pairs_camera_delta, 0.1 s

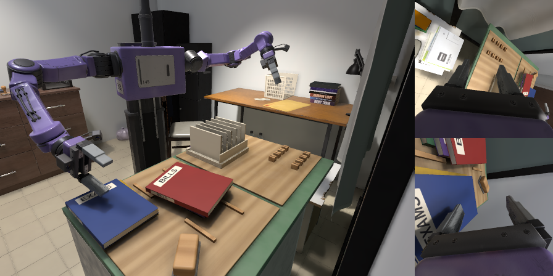R -264 98 556, 83 49 -27, 31 -80 -51, 93. L 327 -279 1030, 25 95 -20, -40 -8 -91, 60. Base. Camera 433, 0 -92 -40

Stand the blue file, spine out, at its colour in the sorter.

R: position x=+1 y=+16 z=+7 rotation rx=+0.6 ry=+0.1 rz=-0.1 | L: position x=+0 y=+0 z=+0 | base forward=+0 left=+0 turn_left=+0.0
